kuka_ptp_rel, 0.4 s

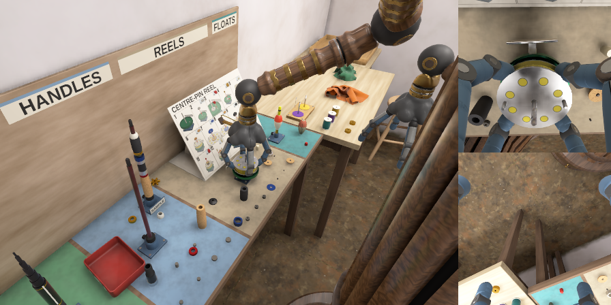R joints 37 27 -88 105 28 -104 -32, 505 7 185, 0 0 -100, 0 100 0, 195, tips 0 -110 179, 109 0 179, 0 109 179, -109 0 179. L joints -19 62 132 103 -49 -63 102, 381 491 69, -2 -1 -100, 89 45 -2, 76, tips 0 48 178, 48 0 178, 0 -48 179, -48 -1 178. Torso joints 566. Base. Camera -391 301 764, 74 24 -63, 31 -95 0

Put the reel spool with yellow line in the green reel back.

L: PTP_REL {A1 0.05, A2 -0.14, A3 0.08, A4 -0.23, A5 0.08, A6 0.13, A7 0.03}
L: GRIP(81.6)
L: SET_thumb({thumb_x 0.0, thumb_y 17.0, thumb_z 4.8})
L: SET_index({index_x 24.5, index_y -0.2, index_z 7.6})
L: SET_middle({middle_x -0.9, middle_y -28.0, middle_z 10.5})
L: SET_ring({ring_x -23.5, ring_y 3.5, ring_z 7.5})
